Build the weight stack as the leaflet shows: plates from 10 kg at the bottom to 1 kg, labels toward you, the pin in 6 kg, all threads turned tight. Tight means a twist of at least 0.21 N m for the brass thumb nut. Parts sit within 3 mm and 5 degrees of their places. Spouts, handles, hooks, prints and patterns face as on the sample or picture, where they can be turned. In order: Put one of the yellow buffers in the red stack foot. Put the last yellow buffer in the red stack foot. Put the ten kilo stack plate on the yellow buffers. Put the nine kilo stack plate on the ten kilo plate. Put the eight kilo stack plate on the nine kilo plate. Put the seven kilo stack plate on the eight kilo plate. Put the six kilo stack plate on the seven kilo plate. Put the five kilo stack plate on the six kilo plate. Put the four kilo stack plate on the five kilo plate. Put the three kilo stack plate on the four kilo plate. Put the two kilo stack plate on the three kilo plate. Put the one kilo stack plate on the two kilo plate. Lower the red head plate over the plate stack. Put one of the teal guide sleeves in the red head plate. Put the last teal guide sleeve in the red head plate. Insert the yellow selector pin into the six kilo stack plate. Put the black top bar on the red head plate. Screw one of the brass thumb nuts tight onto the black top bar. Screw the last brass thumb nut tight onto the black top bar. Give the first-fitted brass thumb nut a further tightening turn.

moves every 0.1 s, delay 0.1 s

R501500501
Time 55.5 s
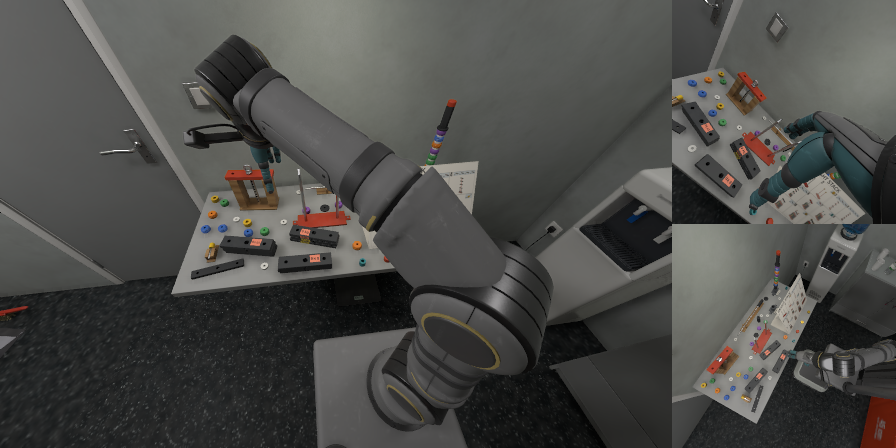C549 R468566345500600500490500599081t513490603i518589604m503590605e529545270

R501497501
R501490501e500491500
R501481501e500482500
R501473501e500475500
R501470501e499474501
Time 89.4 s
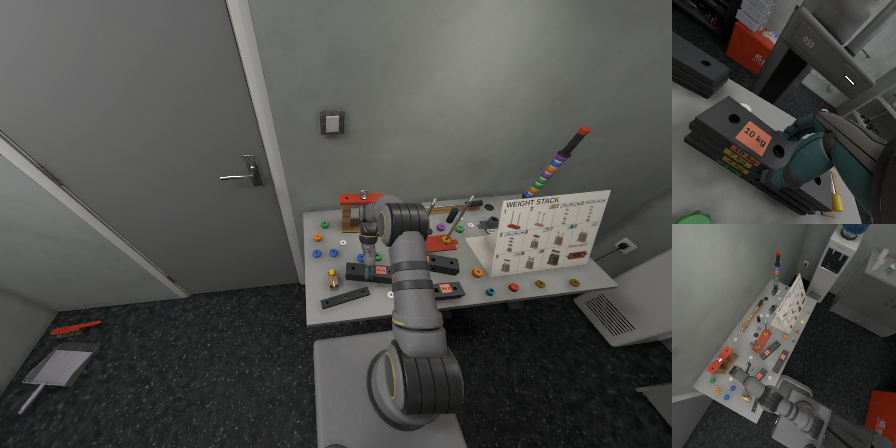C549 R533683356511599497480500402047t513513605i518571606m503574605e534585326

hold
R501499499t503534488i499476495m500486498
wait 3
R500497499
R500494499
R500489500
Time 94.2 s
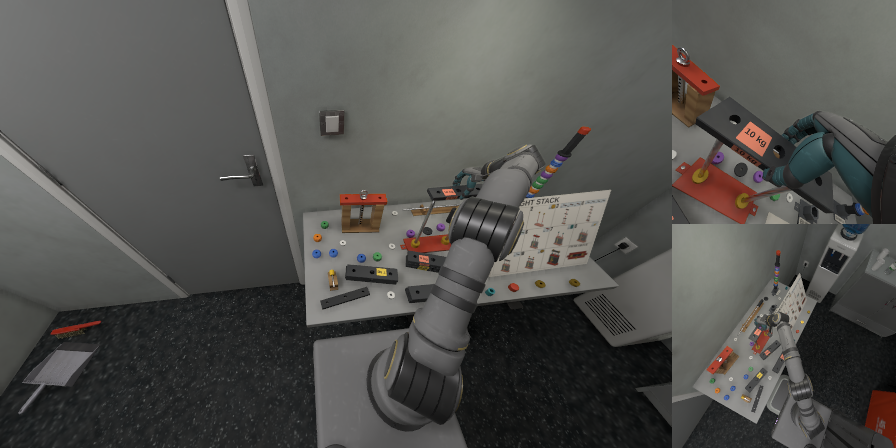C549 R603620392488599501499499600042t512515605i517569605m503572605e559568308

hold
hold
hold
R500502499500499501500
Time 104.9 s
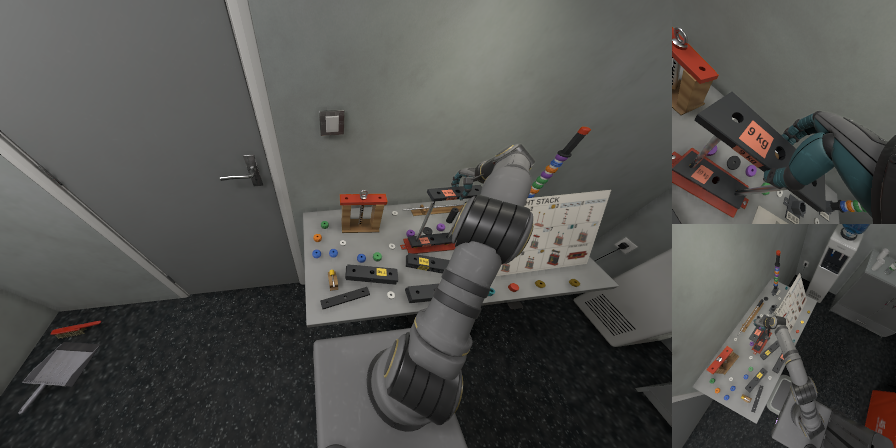C549 R602623393500600501499499600042t511514604i517567605m504571605e558564305

R500516499
R500515499
R499509499
hold
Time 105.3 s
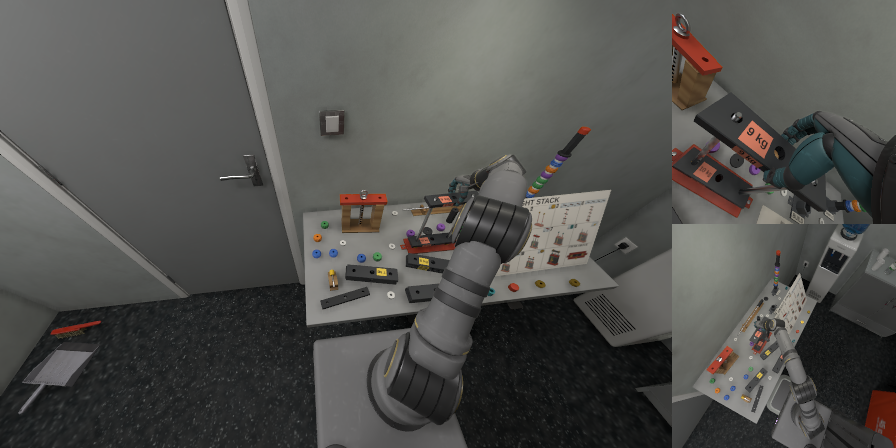C549 R602630393501600501499499600042t511514604i517567605m503571605e559565306

hold
hold
R500496500
hold
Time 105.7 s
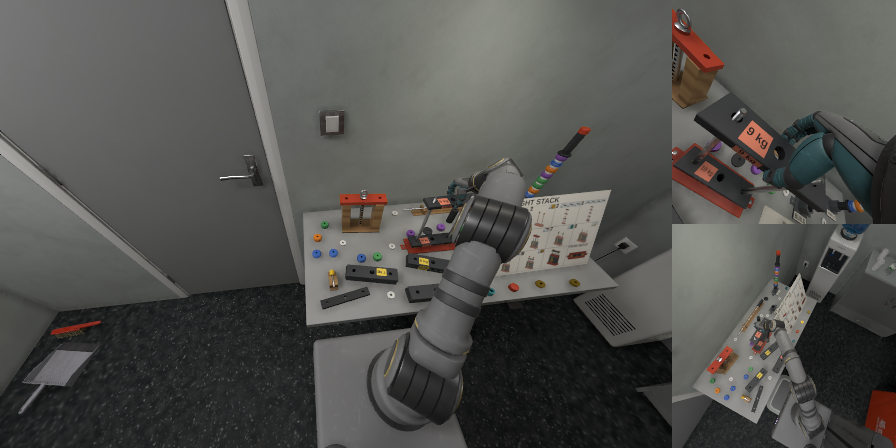C549 R602631393501600501499499600042t511514604i517567605m503571605e559565306

R500504499t505534488
R500516499501502501500
R499533499
R500547499
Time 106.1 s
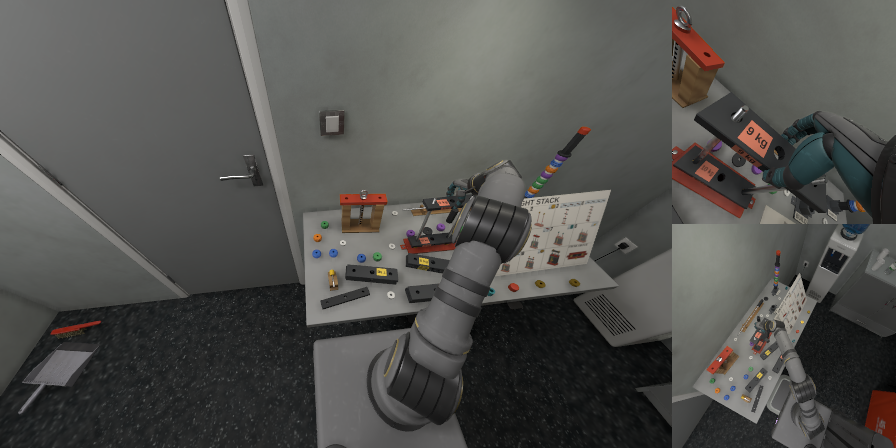C549 R602635393500600501500499600042t512514604i518567605m504570605e560567307

R500556499
R500559499
R500560499
R499561499
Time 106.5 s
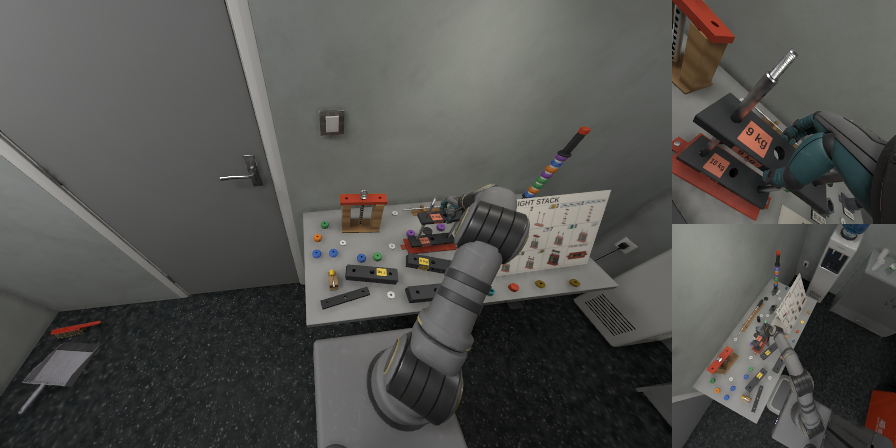C549 R602656393500600501500499600042t512514604i518567605m504570605e565574310

R499557500e515531512
R499551500e512531512
R499540501e509527510
R500526501e508519505
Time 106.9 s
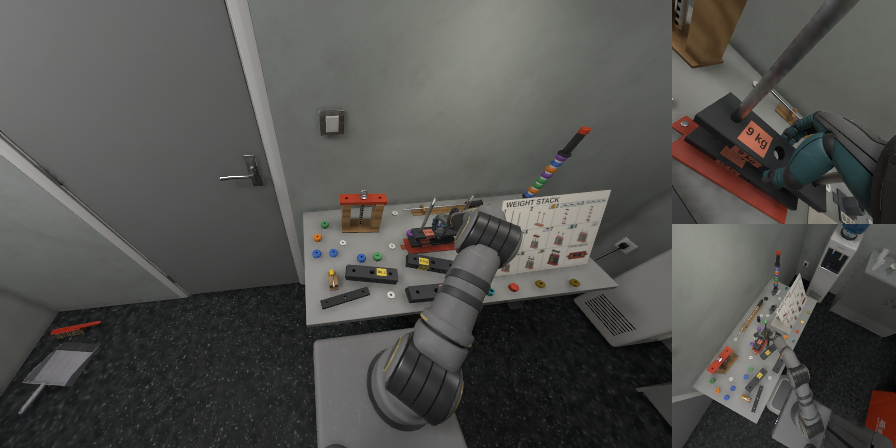C549 R602675393500600501500499600042t512514604i518567605m504570605e569583313

R500513501
hold
hold
hold
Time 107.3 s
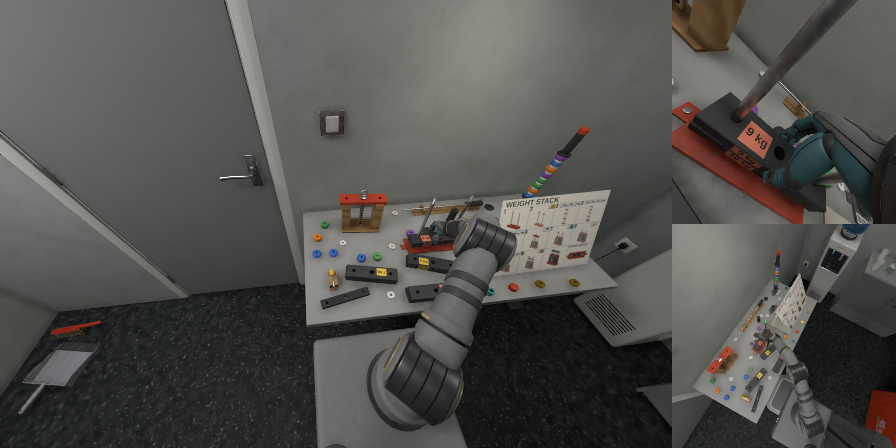C549 R603683393500600502500498600042t512513604i518566605m504570605e572588315

R499501500t503519497i500489499m500494499
R500500500t501500500i500500501m500499500
Rt500499500i500501500m500501500
R500497500t500499500i500501500m500502500
R500487498t500499500i500501500m500502500
R500473495500501500500t500499500i500502500m500503500
